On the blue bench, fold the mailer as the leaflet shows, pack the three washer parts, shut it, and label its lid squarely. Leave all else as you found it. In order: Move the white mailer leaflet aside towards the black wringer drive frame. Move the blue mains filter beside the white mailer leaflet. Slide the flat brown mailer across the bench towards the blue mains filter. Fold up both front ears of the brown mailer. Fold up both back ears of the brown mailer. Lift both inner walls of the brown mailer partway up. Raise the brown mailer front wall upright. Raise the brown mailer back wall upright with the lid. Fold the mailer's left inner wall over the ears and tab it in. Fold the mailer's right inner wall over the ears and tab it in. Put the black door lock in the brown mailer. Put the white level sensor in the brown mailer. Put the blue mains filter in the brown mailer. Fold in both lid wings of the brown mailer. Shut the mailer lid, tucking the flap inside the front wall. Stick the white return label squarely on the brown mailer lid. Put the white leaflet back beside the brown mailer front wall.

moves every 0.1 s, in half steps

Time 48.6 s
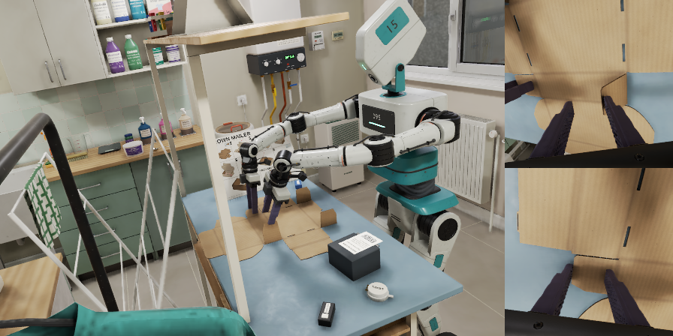C521 R472691624492599489529492405053e533616682 L489675573469590530527538412042e582609532

L489572527506500502500
L493566522
L497542512
R500500500500500500500 L500500500
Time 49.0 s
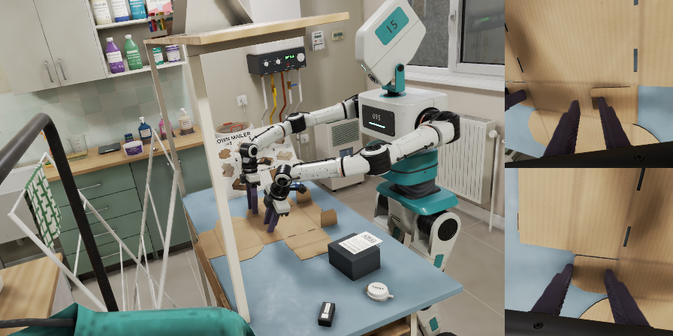C521 R472691624492599489529492405053e533616682 L488686576469589532527541413030e581615535

hold
L500502500
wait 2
L500506500
L500510500
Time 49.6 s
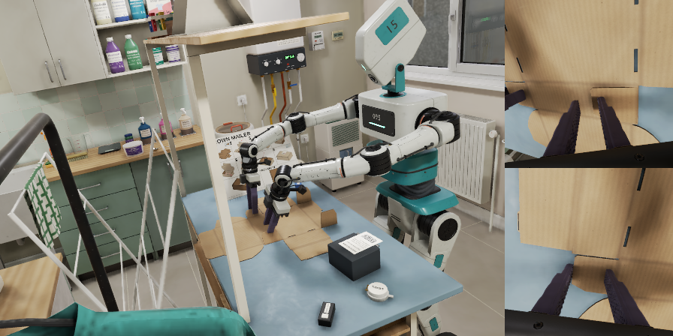C521 R473691624492599489529492405052e533616682 L488686576469589532527541413030e581616535

L500514500
L500516500
L500516500
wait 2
R502502494
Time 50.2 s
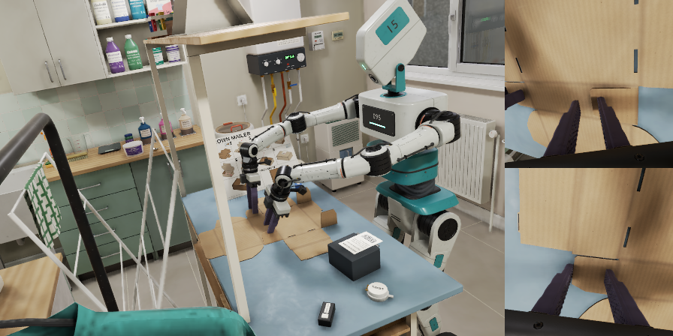C521 R473691624492599489529492405052e533616682 L488687576468589532527541413030e581616536

R503500488498502498500
R503492488
R505480488
R505464482
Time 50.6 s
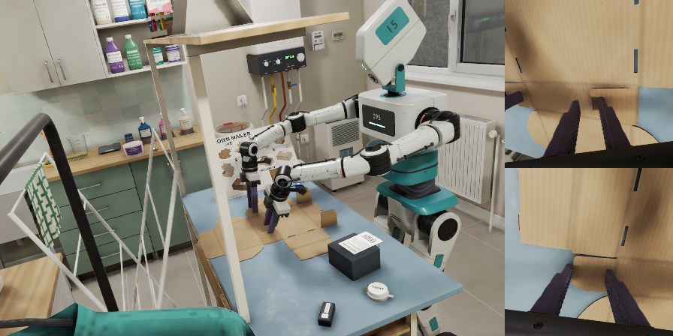C521 R473689624492599490528492404054e533615682 L488687576469589532527541413030e580616536

R507454476
R510450463494498498500
R516450451488498497500
R519458435478500493500
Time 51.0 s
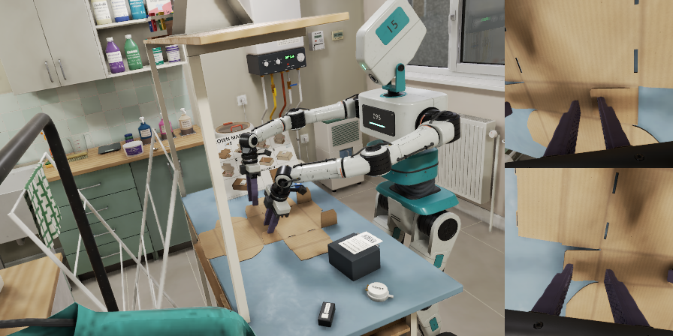C521 R475678617493599486529488405052e532611680 L488687576469589532527541413030e580616536

R517468433470502491500
R519486429465500490500
R519506429465500490478e500522502
R513534441476500493500
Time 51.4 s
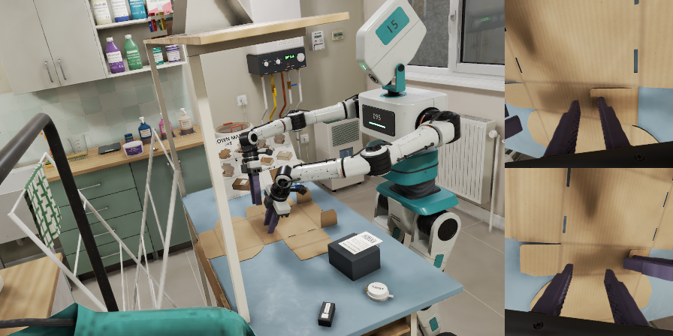C521 R480674602500593463527464411052e533614680 L488687576469589532527541413030e580616536

R508554462490500496500
R507560472
R505548480 L500508500
R504488492 L500468500500500498500
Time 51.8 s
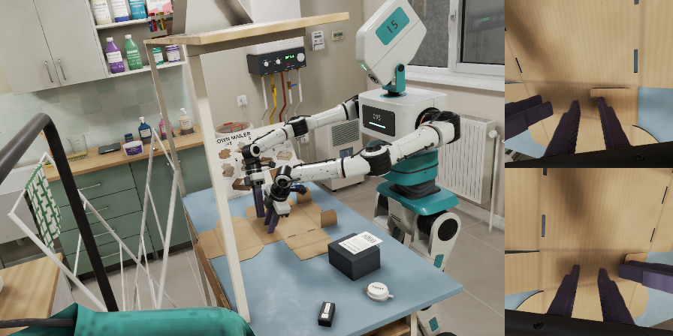C521 R482685595502591459526460412030e534620676 L488687576469589532527541413030e580616536

R508428510502500500500 L510426500498500496500
R538420546510498500500 L551416488494502492500
R564452581518498501522e498464592 L595444470487504487522e537442436
R553492608524498501500e504474594 L603486439483504481500e543458436
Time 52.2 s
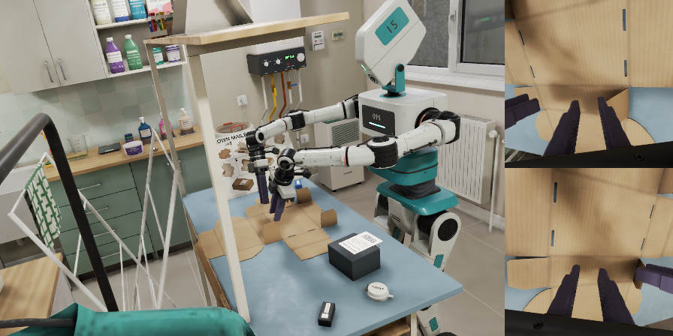C521 R489672604501594465527466410030e533613688 L498672573475593527528534410030e585606527

R532520625526498497500e510488580 L596516416481504477500e540478448
R510534632526498497500e511496568 L583532398481504477500e536492456
R500538632526498497500e515500559 L573538389483506479500e534498462
R498540632522498497500e517504559 L571540385485504481500
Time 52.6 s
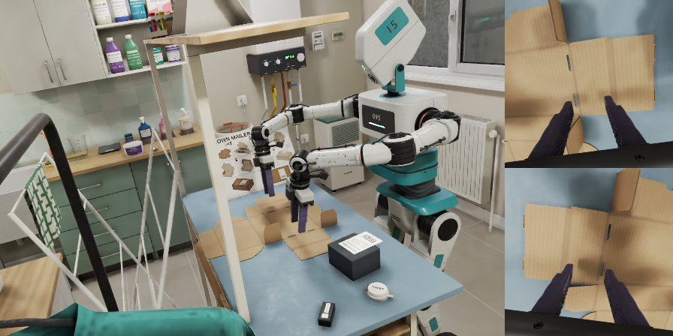C521 R493678632502599483528483405052e535611705 L517678552490598514529517406052e594603516

R496544624518498499500e523508563 L565542393487502485500
R496552594e518514547 L551552422492502490500
R499558556 L530558451
R499544526502500500500 L513544475
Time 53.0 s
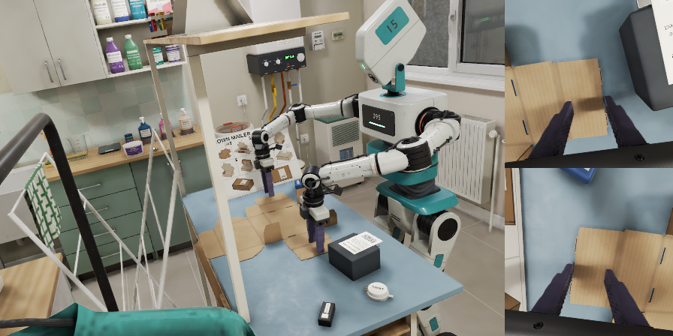C521 R492689653502600491529491405052e540614716 L528689534498600509529509405052e601606510

R498522506502500500500 L504522494
R500508500
hold
L500504500
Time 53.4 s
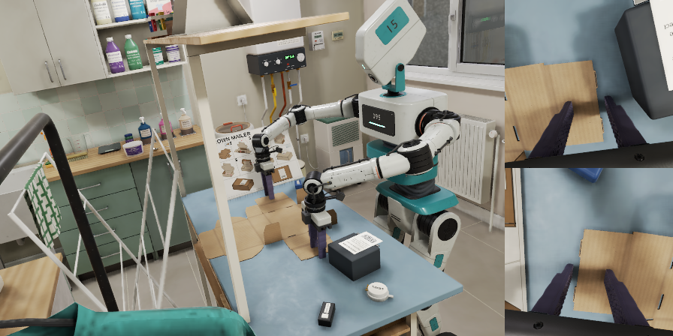C521 R492691654502600492529492405052e540615716 L528691533498600508529508405052e601607509

hold
R500502498 L500500500
R500490498 L500484500
R500476498498500502500 L498462504502502500500
R494460490 L495444518502518504500
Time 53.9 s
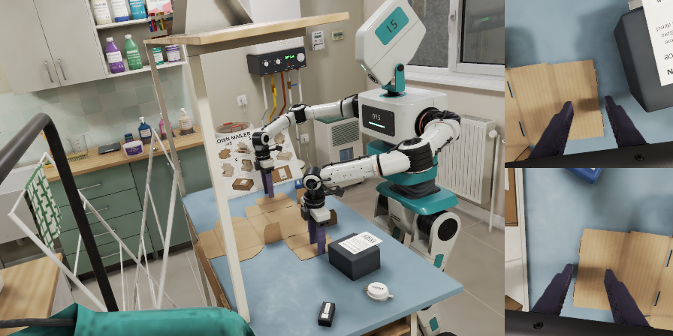C521 R492688653501600491529491405052e540614716 L528686534498600509526509404052e601606509

R485456481498500502500 L490442537502536510540
R474468465500500504500 L481464559503552514540
R468486453500502504500 L476488579505564516540
R464496448498502504500 L474500587505570516540
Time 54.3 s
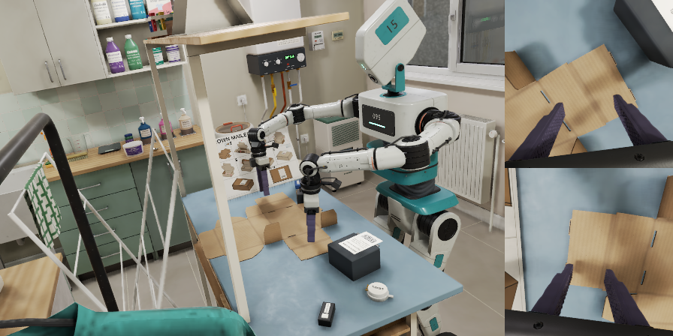C521 R486682645499600491528491405052e537612709 L524679548492599514483512402092e600604510

R464500448498500504500 L474502587505572518500e473510523
R464500450498500504500e485496441 L474502587505574520500e473510527
R464500450498500504500 L474500585507576520500e471516527
R462500448498500504500 L474500587507574518500e467518533
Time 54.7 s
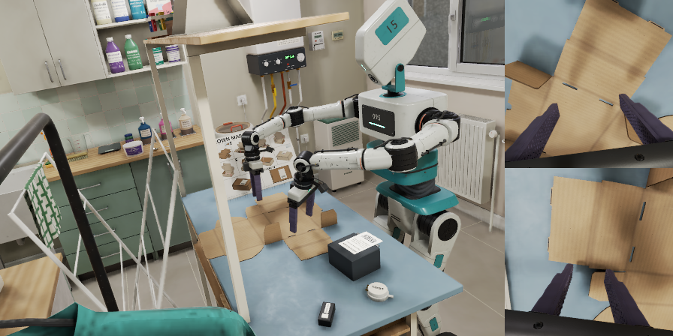C521 R478682633497599489529491405052e533612696 L518679567489596524431510428100e593607516

R466508451500500504500 L474506585505570518500e466516540
R472522463500500506500 L477524569505564518500
R481534475 L484540549505556516500
R489534486498500504500 L493542526503538512500
